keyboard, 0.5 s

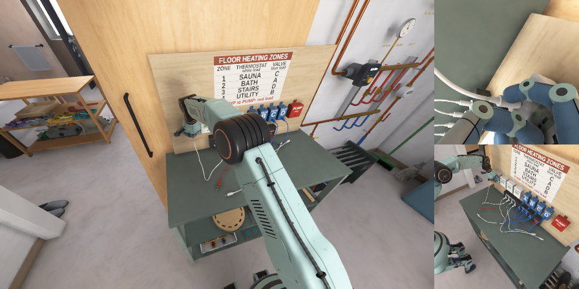R -141 508 645, -11 93 35, -27 -36 89, 18, tips 0 28 100, 11 -1 131, -12 -1 131. Base. Camera 685, 0 66 75, 100 0 0

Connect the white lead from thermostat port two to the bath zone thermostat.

> z12 thumb 0 -1 -2 index 21 6 10 middle -20 6 10
